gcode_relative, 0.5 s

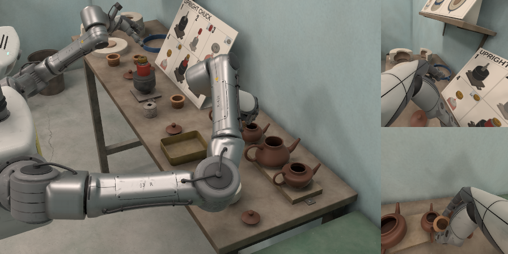R 719 -30 970, 21 34 -92, 82 -57 -2, 26, tips 13 18 134, 16 73 135, 7 48 67, -11 46 61. L 613 558 1032, 72 -18 -67, -24 -97 0, 104, tips 9 10 133, 25 -112 135, 7 -113 135, -11 -113 131. Base. Camera 81 -1075 1766, 34 76 -56, 91 -42 -3

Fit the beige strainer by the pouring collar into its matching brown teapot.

T1 G91 G1 X43.1 Y13.2 Z-8.8 A-1.3 B0.4 C-4.6 S11.2
T1 M100 (thumb) 0.0 0.0 -0.2
T2 G91 G1 X-0.1 Y-0.4 Z0.3
